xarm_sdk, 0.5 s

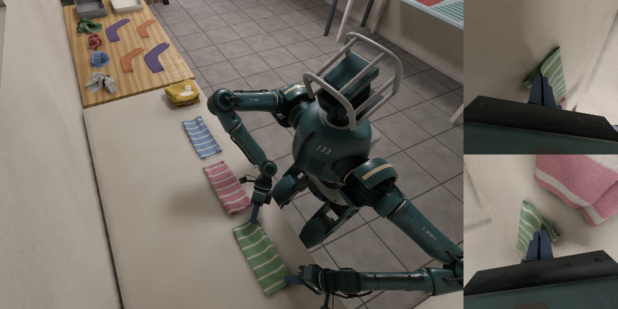R 361 57 892, 51 49 -71, -51 -49 -71, 2. L 359 304 891, 51 -49 -71, 52 -49 70, 2. Base. Camera 663 458 1879, -29 -57 -77, -90 44 1
right.set_servo_cartesian([361.0, 57.4, 892.4, -134.8, 0.1, -46.3])
right.set_gripper_position(17)
left.set_servo_cartesian([359.3, 303.9, 890.6, 135.3, 0.3, 46.5])
left.set_gripper_position(15)
base.move(0.0, 0.0, 0.0)

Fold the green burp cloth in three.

right.set_servo_cartesian([359.4, 56.4, 891.0, -133.9, -0.2, -45.5])
right.set_gripper_position(118)
left.set_servo_cartesian([357.1, 304.7, 888.2, 134.3, 0.1, 45.4])
left.set_gripper_position(115)
